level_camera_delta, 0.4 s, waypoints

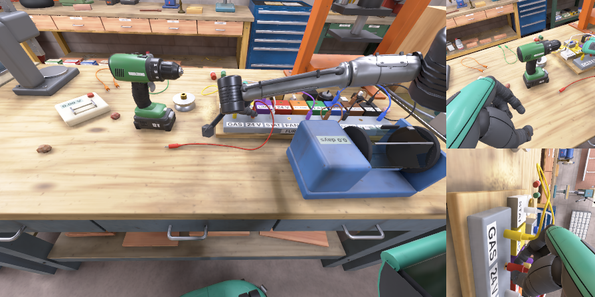R 102 329 469, 68 66 30, -42 2 91, 1, tips 14 35 124, 16 57 126, 7 45 63, -11 43 56, -22 42 51. L -380 119 205, 48 88 -4, -7 -1 -100, 10, tips 15 -29 124, 15 -65 126, 7 -43 74, -10 -40 66, -22 -39 59. Base. Head -14 40. Camera 398, 2 73 68, 100 -3 0

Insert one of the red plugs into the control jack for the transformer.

R502501499500500499501t502496500i500504498m500498509r501498506l501498505 L500500500500500500501t500500500i500501500m500500500r500500499l501500499 B500500500
